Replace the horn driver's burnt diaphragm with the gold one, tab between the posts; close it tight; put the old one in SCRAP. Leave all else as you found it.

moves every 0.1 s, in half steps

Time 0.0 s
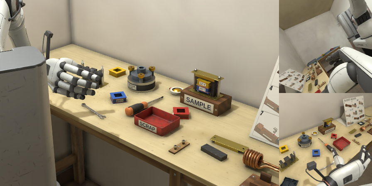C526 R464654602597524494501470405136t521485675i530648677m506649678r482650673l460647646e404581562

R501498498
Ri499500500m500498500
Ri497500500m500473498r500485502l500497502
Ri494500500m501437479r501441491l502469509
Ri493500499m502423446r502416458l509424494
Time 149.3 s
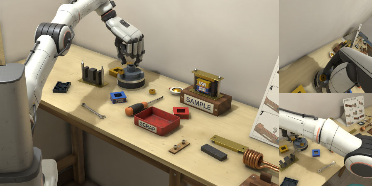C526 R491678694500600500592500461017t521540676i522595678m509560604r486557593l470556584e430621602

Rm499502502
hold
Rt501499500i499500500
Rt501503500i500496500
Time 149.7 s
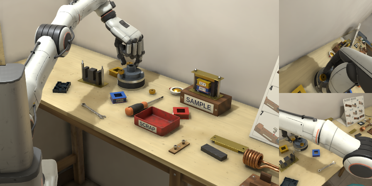C526 R490678694500600500592500461018t521539676i521595678m509562605r486557594l470555584e430622603

Rt500503500
Ri500495500
Rt500503500i500495500
R499498497500498500500i501495500
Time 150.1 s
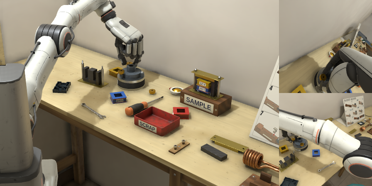C526 R490678694500600500592500461012t522543676i522589678m509562606r486557594l470555584e430622603

Rt500498500i501495500
R501496496500488500500i501498500
R501498498500474500500t500504499i500496498m500500499r500500499
R499496497502460501500t500510498i500492497m500499495r500500496l500501497
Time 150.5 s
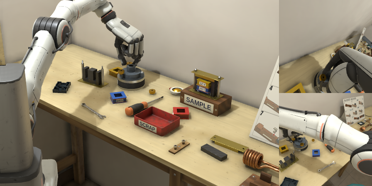C526 R491678694500600499597500474011t522542676i523586678m508562605r486557593l470555584e430615599

R498496499502448501500t501513497i501489496l501500496
R497494497503442499500m500500495r500500496l501501496
R497494497503434499500m500500495r500500496l501501496
R497494497504426499500t499510498r500500496
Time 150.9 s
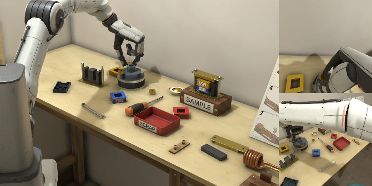C526 R491678694500600498598500521009t523544676i522586677m509562598r486557588l470557579e428598587

R497494497504424501500i502488497m500500496r500501496l500501497
R497494497504426501500m500500496r500501496l500501497
R496496499504430501500
R497496497504438499500t498507498m500500496r500501496l500501497
